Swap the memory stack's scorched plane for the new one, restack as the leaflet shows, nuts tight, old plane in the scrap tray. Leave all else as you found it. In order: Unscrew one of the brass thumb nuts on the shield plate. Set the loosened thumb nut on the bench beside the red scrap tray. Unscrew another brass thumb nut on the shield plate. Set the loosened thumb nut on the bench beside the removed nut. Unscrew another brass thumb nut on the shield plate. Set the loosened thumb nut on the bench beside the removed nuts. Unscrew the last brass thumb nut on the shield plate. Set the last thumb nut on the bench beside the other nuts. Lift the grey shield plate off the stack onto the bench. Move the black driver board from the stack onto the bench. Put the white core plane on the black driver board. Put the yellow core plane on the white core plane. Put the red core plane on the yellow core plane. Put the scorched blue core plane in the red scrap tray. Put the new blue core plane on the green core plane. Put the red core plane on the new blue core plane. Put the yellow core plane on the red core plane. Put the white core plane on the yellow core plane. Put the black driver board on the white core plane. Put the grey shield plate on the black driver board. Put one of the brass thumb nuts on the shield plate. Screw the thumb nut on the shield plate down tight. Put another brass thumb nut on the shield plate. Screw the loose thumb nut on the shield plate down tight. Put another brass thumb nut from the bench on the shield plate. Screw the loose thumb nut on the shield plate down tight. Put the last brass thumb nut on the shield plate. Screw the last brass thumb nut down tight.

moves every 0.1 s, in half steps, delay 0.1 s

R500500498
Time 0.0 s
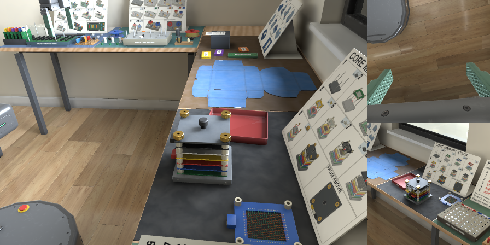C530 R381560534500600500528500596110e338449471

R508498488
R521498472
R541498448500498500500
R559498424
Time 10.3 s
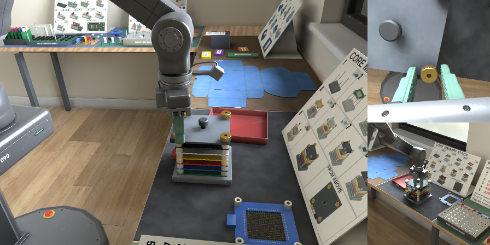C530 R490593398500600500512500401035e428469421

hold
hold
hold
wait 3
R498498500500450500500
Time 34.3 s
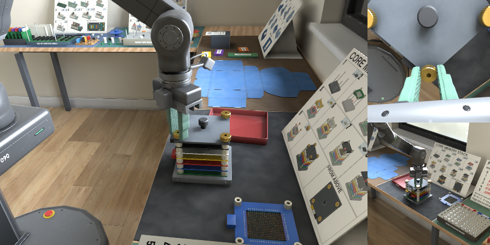C530 R490591398500600500580500440024e427469421

R500500500500382500500
R500500500500380500500
R500500500500380500500
R500500500500380500500
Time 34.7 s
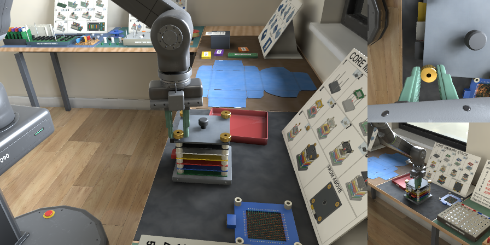C530 R490591398500600500597500526024e427469421

R500500500500382500500
R502500500500382500500
R502500500500380500500
R502500500500380500500
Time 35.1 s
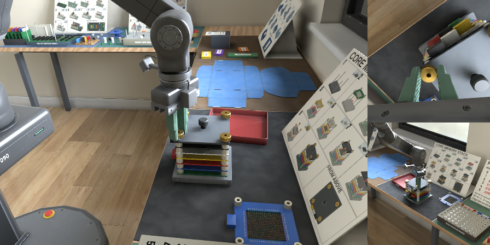C530 R490591398500600500540500592024e427469421

R502500500500382500500
R502500500500382500500
R502500502502380498500
R502500502502380498500
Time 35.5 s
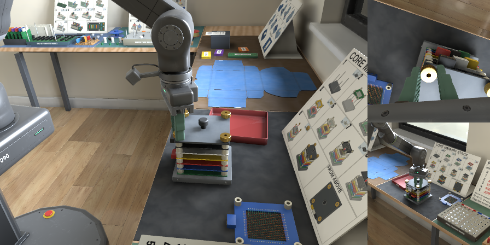C530 R490591397499600500464500593024e427469421

R500500502500382498500
R500500502500382498500
R500500500500380500500
R500500500500380500500
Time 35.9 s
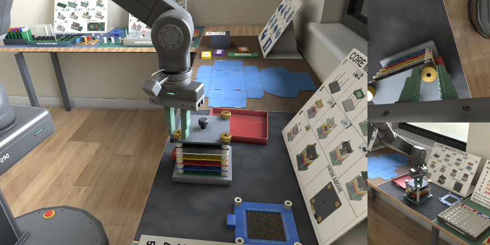C530 R490591397499600500402499519023e427469421

R500498500502382500500
R500498502502382500500
R500498500500382498500
R500496500500382498500
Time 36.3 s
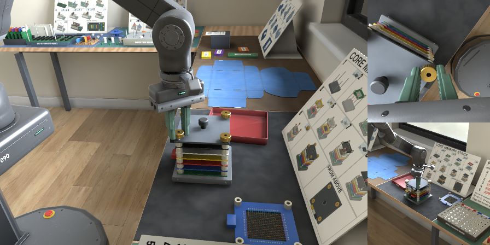C530 R490591397499600500417499444023e428469421

R500496500500390498500
R500496500500430500500
hold
hold
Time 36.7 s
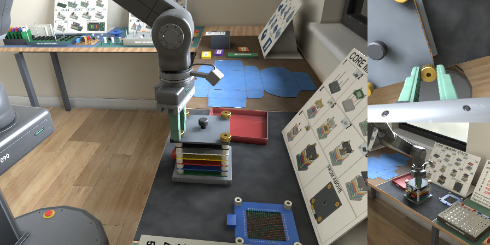C530 R490591397499600499468499405023e427469421

R500498500502500498500
hold
hold
R500488500
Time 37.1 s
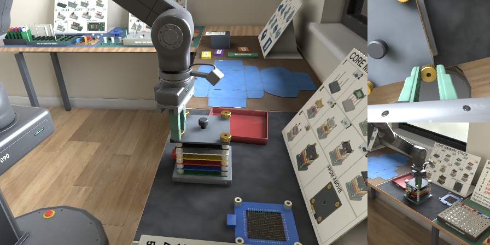C530 R490591397500600500468500405023e427469421

R500476502500508500500
R498460502500528500500
R499448506500550500500
R499438516500576500500
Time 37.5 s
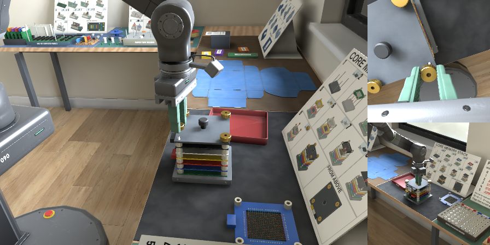C530 R491583398500600500450500414023e423465421

R499432529498598500500
R502442544500606500500
R504460558500608500500
R506480576500610502500
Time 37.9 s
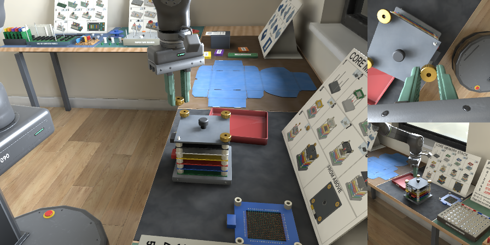C530 R492571407500600500404500473023e417461426

R506496588500610502500
R508512600500610500500
R507522606500610500500
R508526608500610500500
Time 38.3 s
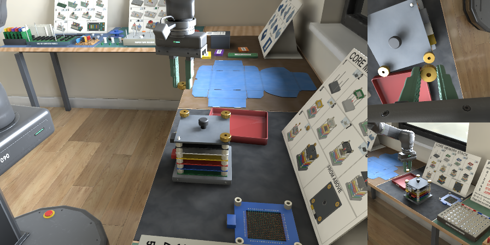C530 R494573429499600500415500553023e418462436

R507526606502610498500
R506532599502610498500
R506538590502610500500
R506546580502610500500
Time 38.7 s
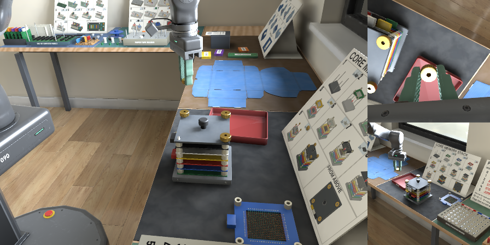C530 R496581451500600500482500598023e422466447

R507552570500610500500
R503560560500610500500
R503568552500610500500
R502576544502610498500
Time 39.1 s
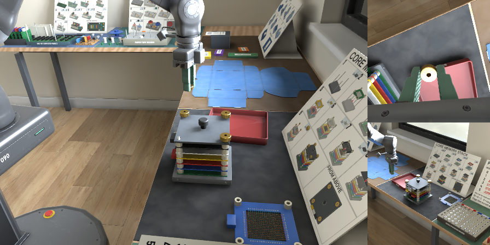C530 R498592464499600500552501585023e427472454

R502582534502610498500
R500586524500606500500
R499586516500600500500
R498570509500580498500
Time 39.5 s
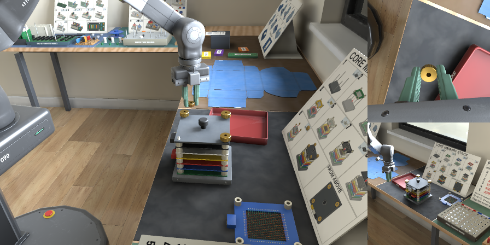C530 R499611471499600500598501521023e435483461

R498550502500554498500
R498532498500528500500
R498520498502508500512
R498508498
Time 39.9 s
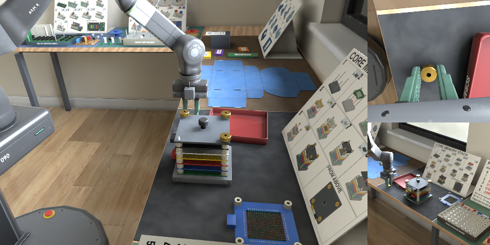C530 R499622472500600500599500486023e440491464

R498502498500500500500
hold
hold
hold
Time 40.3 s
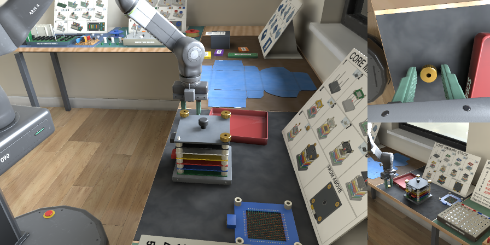C530 R499623472500600500599500486035e441492464

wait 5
R498498498
hold
hold
R498484498
R498470498500502498500
R497456496500510498500
R497444494500520500500
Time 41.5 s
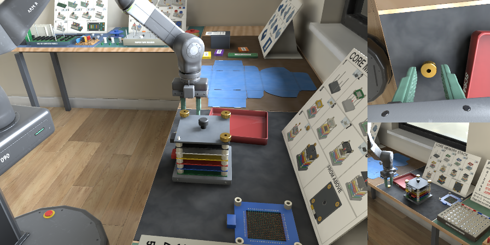C530 R499617471501600500599499483035e438488463

R499424482500536500500
R496406466500550500500
R494406444500556500500
R492418424500556500500
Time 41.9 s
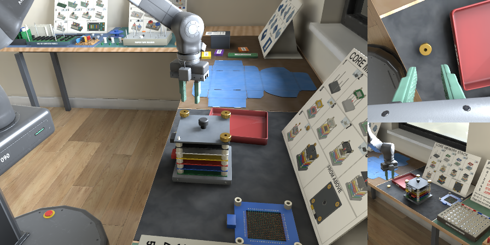C530 R498599464500600500587499451035e431477456

R492436410500554500500
R490450400500550500500
R489458396500548500500
R489462394500546502500
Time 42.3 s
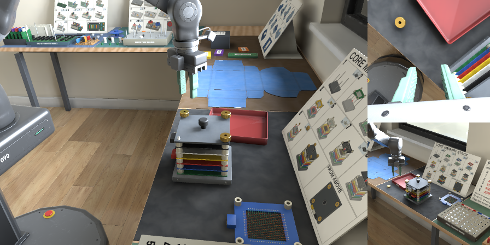C530 R496587443501600500561500421035e425468444

R490468400500544500500
R490476414498540500500
R492496445498532500500
R495514474500522500500
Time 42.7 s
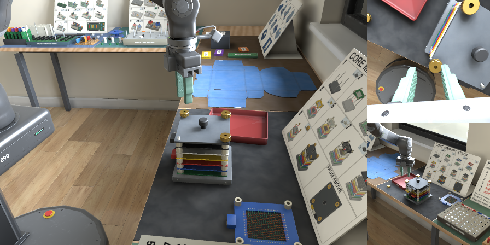C530 R494583426500600500538500407035e423465436

R498514490
R500504498498502500500
R498498500
hold
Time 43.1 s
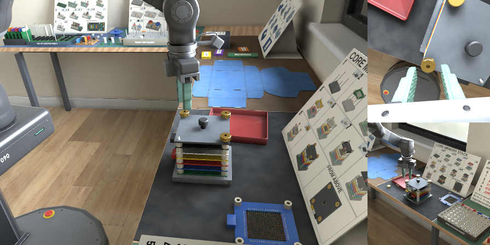C530 R494585424500600499531500405035e424466434

R498500500
R500514500
R500526500
R498532500
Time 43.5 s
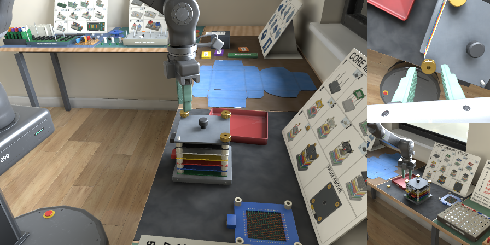C530 R494588424500600499531500405035e426467435

R496530501
R498518500
hold
hold
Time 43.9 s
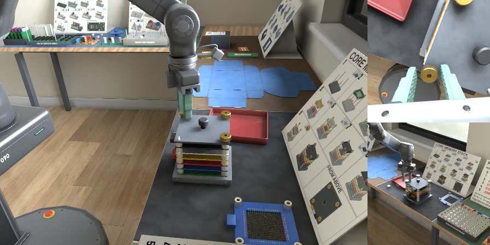C530 R494593424500600499531500405035e428469435

R498498500502500500465
hold
R498498498
hold
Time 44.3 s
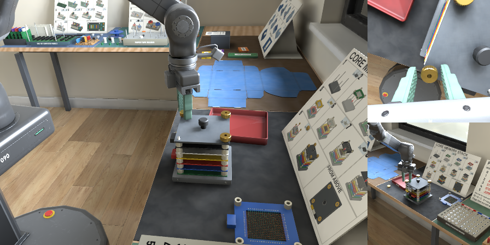C530 R494592425500600500531500405035e428469435

hold
hold
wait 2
R498498500500450500500
R498498500500400500500
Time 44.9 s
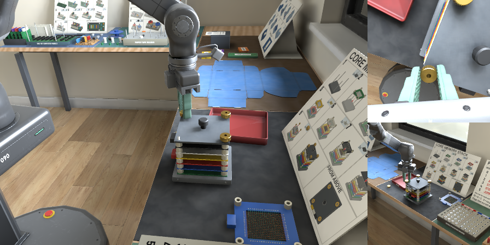C530 R494592424500600500531500405024e428469435

R498498500500382500500
R498498500500382500500
R498498498500382500500
R500498498502382500500
